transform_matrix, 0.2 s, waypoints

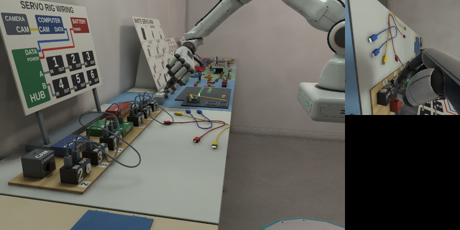R 711 -70 103, 60 38 -70, -51 86 2, 0, tips 30 52 177, 31 86 178, 8 53 98, -14 52 85, -30 52 79. Base. Camera 407 1161 344, 22 -94 -28, -97 -23 1
matrix: -0.611 -0.511 0.605 0.711 -0.346 0.860 0.376 -0.070 -0.712 0.020 -0.702 0.103; gripper: 0.000; thumb: 0.030 0.052 0.177; index: 0.031 0.086 0.178; middle: 0.008 0.053 0.098; ring: -0.014 0.052 0.085; little: -0.030 0.052 0.079
base: 0.000 0.000 0.000

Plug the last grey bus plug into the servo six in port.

matrix: -0.556 -0.619 0.555 0.734 -0.421 0.785 0.454 -0.065 -0.717 0.018 -0.697 0.092; thumb: 0.030 0.057 0.175; index: 0.031 0.082 0.177; ring: -0.014 0.051 0.086; little: -0.029 0.052 0.079
